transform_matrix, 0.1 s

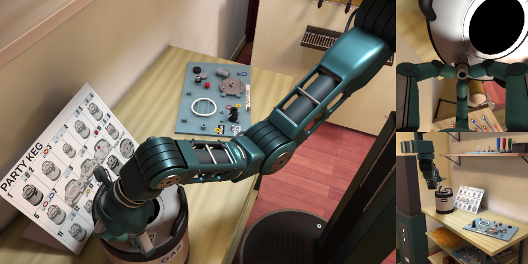R 507 385 1056, 0 0 -100, -93 -36 0, 20, tips 0 -18 135, 17 10 136, -15 8 135. Base. Camera 320 665 1705, 14 -67 -73, -98 -20 0
matrix: 0.359 -0.933 0.001 0.507 -0.933 -0.359 -0.004 0.385 0.005 0.000 -1.000 1.056; gripper: 0.020; thumb: 0.000 -0.018 0.135; index: 0.017 0.010 0.136; middle: -0.015 0.008 0.135
base: 0.000 0.000 0.000

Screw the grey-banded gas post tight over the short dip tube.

matrix: 0.359 -0.933 -0.001 0.511 -0.933 -0.359 -0.007 0.375 0.006 0.004 -1.000 1.056; gripper: 0.016; thumb: 0.000 -0.017 0.135; index: 0.013 0.008 0.134; middle: -0.014 0.008 0.136
base: 0.000 0.000 0.001
